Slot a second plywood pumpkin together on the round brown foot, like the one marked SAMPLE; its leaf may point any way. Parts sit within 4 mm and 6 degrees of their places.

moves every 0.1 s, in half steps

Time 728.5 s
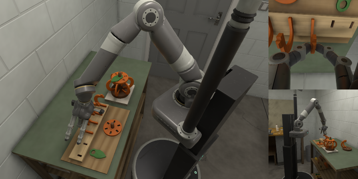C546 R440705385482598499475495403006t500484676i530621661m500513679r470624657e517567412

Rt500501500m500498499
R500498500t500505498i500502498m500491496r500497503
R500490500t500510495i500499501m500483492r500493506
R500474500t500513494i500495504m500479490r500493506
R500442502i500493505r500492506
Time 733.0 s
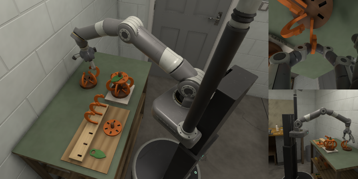C546 R435704504515598515458492591003t500486675i530595676m500512678r470597676e501599444

R500522500
R502518500
R500510500t500509496m500484493
Rt500503499m500494498
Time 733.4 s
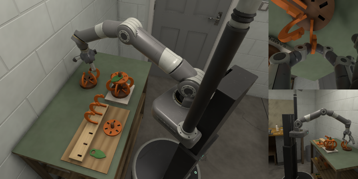C546 R435708504515598516459492591003t500486675i530595676m500512678r470597676e501601444

Rt500499500m500501500
Rt500498500m500502500
Rt500497500m500503500
Rt500496500m500504500
Rt500493500i500514493m500507500r500513492
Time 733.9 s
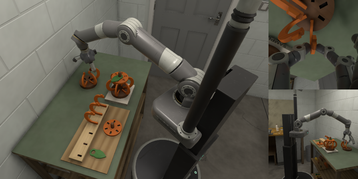C546 R434708504515598516459492591010t500482676i530595676m500516678r470597676e501601444

Rt500495500i500517491r500520488
Ri500520488r500520487
Ri500517488m500501500r500514489
R502494500i500513490
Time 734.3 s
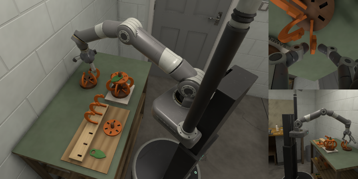C546 R434708504515598516459492591020t500477676i530616664m500521678r470617663e501601444

R502482500r500503497
R500460498500498500500i500504497
R501432494500496500500i500502498
R502426477500484500500r500506495
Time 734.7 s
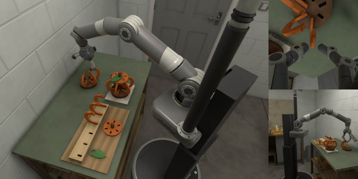C546 R434699503514598516457492590021t500477676i530625657m500521678r470615665e503596443

R507448450500466500500r500506495
R509472421500446500500i500504496
R510488394498428498500i500505496r500505496
R514496379498418498500r500505496
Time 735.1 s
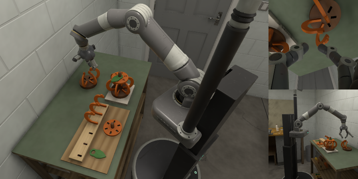C546 R436691487507598520425492566021t500477676i530621660m500521678r470618663e511580434

R515500375498414498500r500505496
R514500373498414498500r500505495
R514500373498414498500
R515500375498414498500
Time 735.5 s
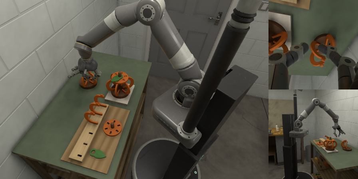C546 R439691458493598519400493504021t500477676i530625657m500521678r470621660e522567426

R515500375498414498500r500505496
R513500375498414498500
R513500377499414496500
R512500380499416496500r500501499
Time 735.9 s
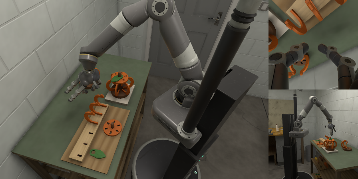C546 R442691430484598512421494439021t500477676i530625657m500521678r470625657e529561422

R512500382498418498500
R510502392498426498500
R509508417498442498500
R504514444498460498500
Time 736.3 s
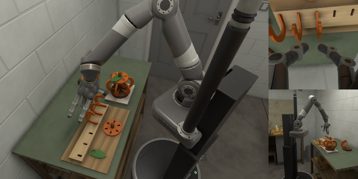C546 R445692406482598502466495406021t500477676i530625657m500521678r470625657e531560421

R501520473498480498500
R500518492
hold
R500502500
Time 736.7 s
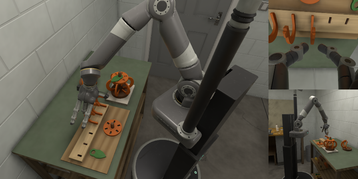C546 R445696402482598499475495403021t500477676i530625657m500521678r470625657e528561422

R500500500500500500500
hold
hold
R500504500
R500514500
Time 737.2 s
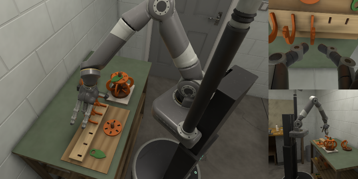C546 R445696402482598499475495403021t500477676i530625657m500521678r470625657e528562422

R498526500
R500534502
R500536500
R500530500t500505500m500494500
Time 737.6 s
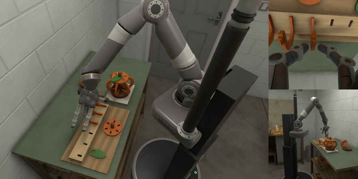C546 R445704402483598499475495403020t500477676i530625657m500521678r470625657e523565423

R500518500
R502508500m500494500
Rt500505500m500494499
Rt500504500m500494499
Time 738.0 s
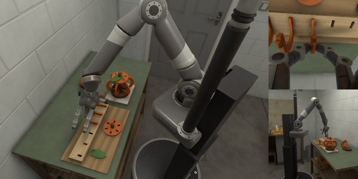C546 R445706402482598499475495403007t500483676i530625657m500514678r470625657e522566423

Rt500504500m500495500
Rt500502499i500499501m500497498r500499501
R500496500t500506497i500496503m500489495r500496504
R500486500t500511495i500493506m500482491r500493506
R500464500t500512495i500493506m500481491r500492507
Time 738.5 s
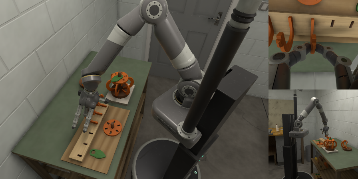C546 R445704402482598499475495403004t500484675i530621660m500512677r470621660e523565422

R500432502t500512495i500492506m500481491r500490508
R500408502i500492506r500493505
R500398500i500492506r500494504
R499396506500502500500i500492505r500496503
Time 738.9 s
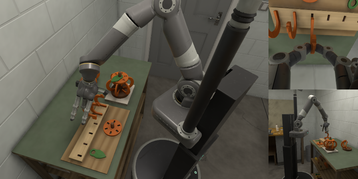C546 R445686402482598500475495403003t500485675i530612667m500511677r470610669e534558421

R496398519500508500500i500492505r500495503
R492414542498516498500i500493504
R485442572498526498500i500493504r500498501
R480470597500536500500i500494503r500497502
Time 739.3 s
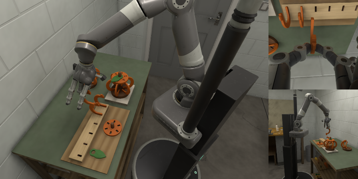C546 R443667412481598501463494407003t500485675i530603673m500511677r470606671e543554420

R479490612500540500500i500495502r500496502
R479498614500542500500i500496502
R477500616500544500500i500496502r500498501
R478500618502544502500i500496502r500497501
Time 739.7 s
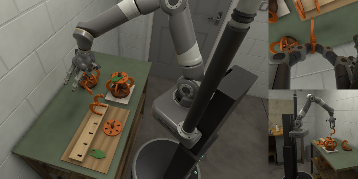C546 R438666437483598506435494424003t500485675i530597675m500511677r470602673e539557426

R478500618502542502500
R477500616502542502500
R478500618502544502500r500496502
R477500616502544502500
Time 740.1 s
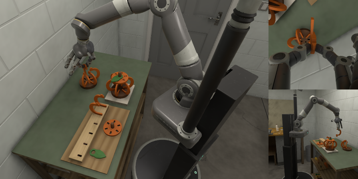C546 R433666464486598513414494450003t500485675i530595677m500511677r470598675e532563433

R477500616502542502500
R477500616502542502500
R477502616502542502500
R477510614502540502500
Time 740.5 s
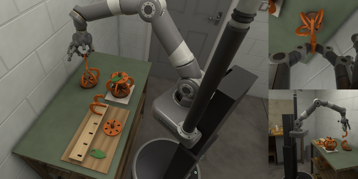C546 R428666490490598517402494481003t500485675i530595677m500511677r470596676e522573441

R478526608502540502500
R481548591502534502500
R486570566502524502500
R493584540502514502500
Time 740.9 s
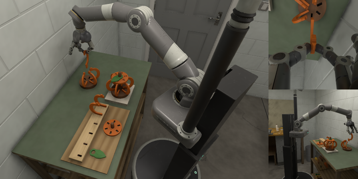C546 R424676511495598519400494507003t500485675i530595677m500511677r470596676e512590450

R497590517e486538523
R499588504502500502500e491530518
R500576500e492522512
R500558498
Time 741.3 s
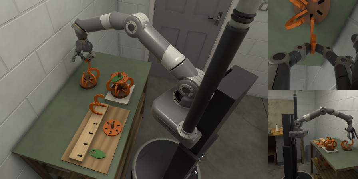C546 R423695513496598520401494510003t500485675i530595677m500511677r470596676e509598453

R500532498
R502514498
hold
R500500500
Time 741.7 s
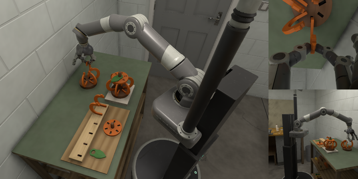C546 R423700513495598521401493509003t500485675i530595677m500511677r470596676e508599454

hold
hold
R500502500
R500506498500500498500
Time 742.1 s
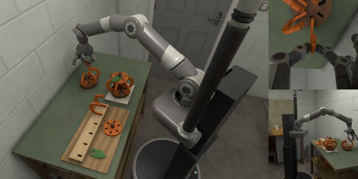C546 R423700513495598520401493509003t500485675i530595677m500511677r470596676e508599454

R500510498
R498512500
R500514500
R500518500
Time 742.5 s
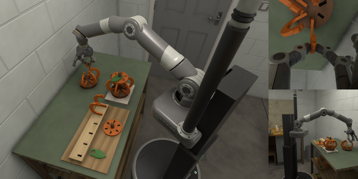C546 R423703513496598520401494509003t500485675i530595677m500511677r470596676e507601454

R500522500
R500524500
R502518498
R502510500t500509496m500486494r500499500
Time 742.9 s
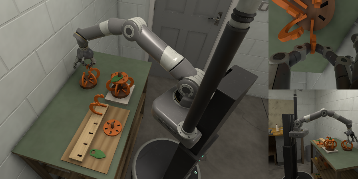C546 R423708513496598520401494509003t500485675i530595677m500511677r470596676e506603455

R500504500t500503499m500495498
R500500500t500499500m500501500r500501500
Rt500498500m500502500r500501500
Rt500496500m500503500
Rt500496500m500504500
